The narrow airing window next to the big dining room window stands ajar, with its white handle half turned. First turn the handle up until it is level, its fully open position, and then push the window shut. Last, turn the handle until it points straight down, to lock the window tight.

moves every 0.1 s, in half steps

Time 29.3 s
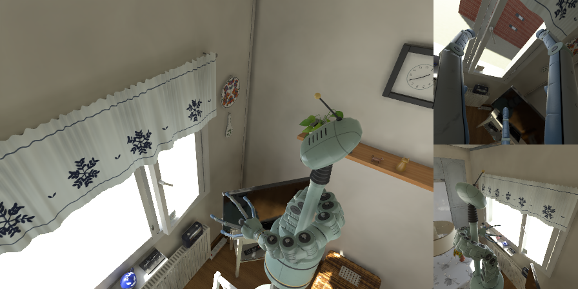C538 R509752437445529579583533546182t500400692i595469692m559581692r441581692l405469692e600715391

hold
R509488490493500507500t500506500i494502500m497495500r503495500l506502500
R523468475484502518500t500512500i489504500m493491500r507491500l511504500
R542444454473502530500t500511500i489503500m493491500r507491500l511503500
R556430432464498537500t500508500i490503500m494491500r506491500l510503500
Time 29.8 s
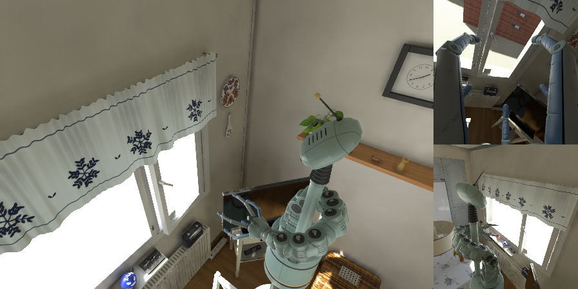C538 R515744430441532574577551539162t500413692i583473692m551570692r449570692l417473692e606712393

R570420415459490539500t500505500i490503500m494491500r506491500l510503500e582472534
R576416407459484539500t500505500i490503500m494491500r506491500l510503500e585474540
R581416406463478534500t500506500i490503500m494491500r506491500l510503500
R582418407467472530500t500508500i490503500m494491500r506491500l510503500
R588416412471468525500t500508500i490503500m494491500r506491500l510503500
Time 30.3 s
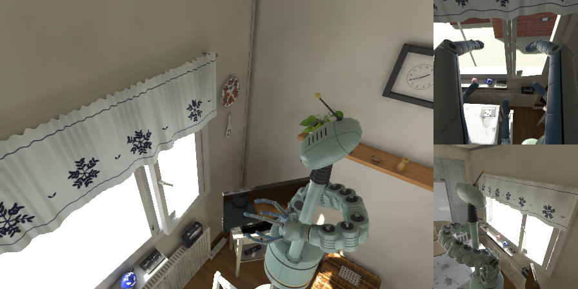C538 R535723404419532548549583528130t500424692i566479692m541556692r459556692l434479692e628707404

R592418419473464524500t500509500i489503500m493491500r507491500l511503500
R599416427477464525500t500509500i489503500m493491500r507491500l511503500
R606414434480462525500t500509500i489504500m493491500r507491500l511504500
R612414445484462523500t500509500i489504500m493491500r507491500l511504500
R614414458486462525500t500509500i489504500m493490500r507490500l511504500
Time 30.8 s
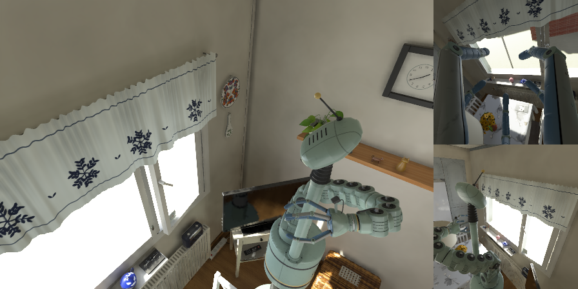C538 R561700385403519512521595523096t500439692i548484692m530541692r470541692l452484692e646708418

R617414469487462526500t500510500i495502500m497496500r503496500l505502500
R619416482489464527500t500510500i496501500m498497500r502497500l504501500
R620418496490468529500t500512500r501498500
R621418510490472532500t500504499i490503498m494492498r506492498l510503498
R620420525492478533500t500513497i477507495m486480495r514481495l523507495
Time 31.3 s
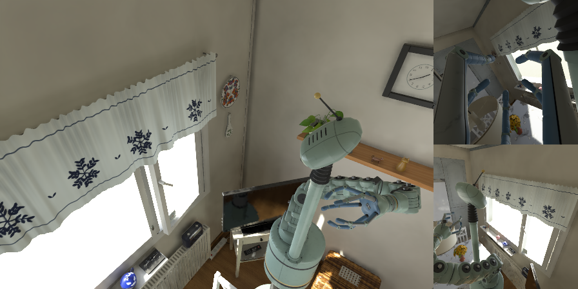C538 R593676382402493483491598515071t500454691i537488690m523532690r477532690l463488690e659712433

R618422540492482533500t500504500i497501500m498498500r501498500l503501500
R612424556492488536500t500500501i510497502m506508502r494508502l490497502
R605428571490496537500
R599432587489504536500t500498500
R587438598487512532500
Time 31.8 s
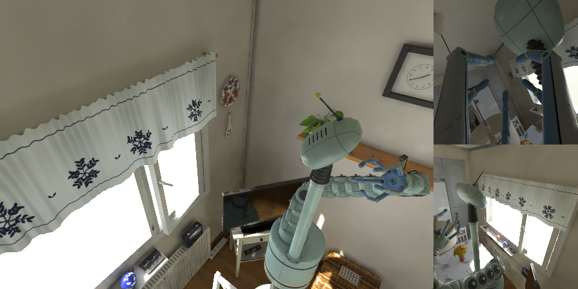C538 R621656400410463479461592506075t500456691i542486691m526535691r474535691l458486691e669719445

R570446613484522526500
R553454624481528521500
R528464633478532512500
R501476642473532503500
R475488640471528493500
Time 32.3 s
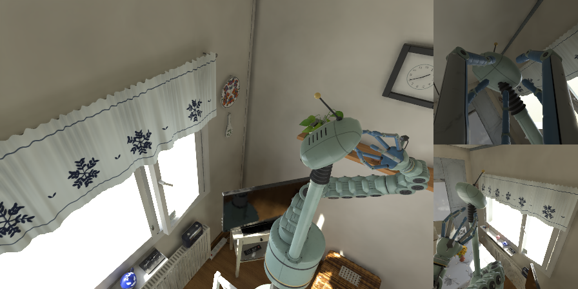C538 R629646435413452508452588500075t500456691i542486691m526535691r474535691l458486691e677725450

R448502631471524482500
R425516621469518475500
R405528611469512469500
R391540593470508465500
R382550579471506460500
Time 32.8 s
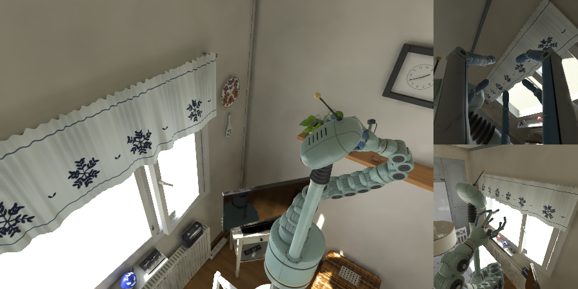C538 R606654465405481527476595480075t500456691i542486691m526535691r474535691l458486691e676719457

R380558564474506460500
R376568550476504462500
R377574537478504461500e452454526
R377580526480506460500e442452523
R376586514484508461500
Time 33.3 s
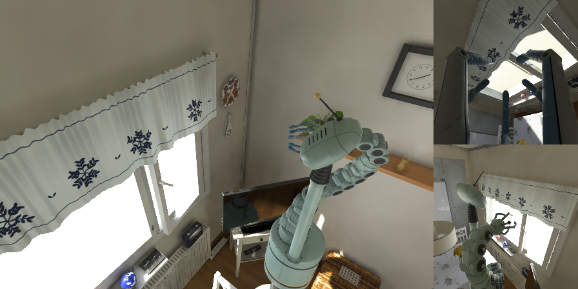C538 R574675476407521529508592461075t500456691i542486691m526535691r474535691l458486691e665707464

R380590504485508462500
R385596498487510464500
R385598493490510466500
R383602486492512471500
R385604484492516473500
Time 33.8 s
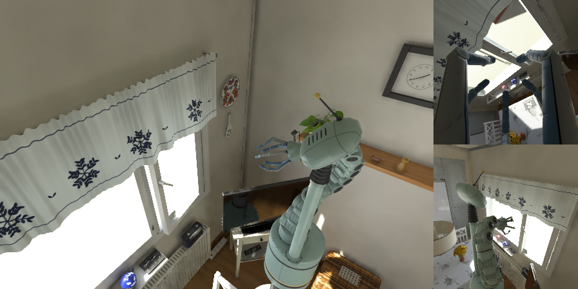C538 R545702475420550534530581450075t500456691i542486691m526535691r474535691l458486691e647696463

R385600484493518480500
R379600487495518485500
R377594493494518492500
R374590499493516499500
R374586507492514503500
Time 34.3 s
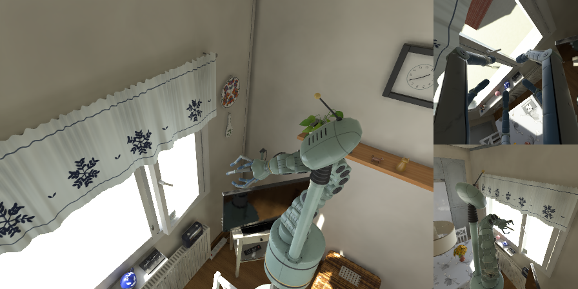C538 R514727473433560544528575440075t500456691i542486691m526535691r474535691l458486691e620688451

R372584516490512508500
R371580526488508510500
R373580536485506513500
R376580547485504516500
R379580555485502516500
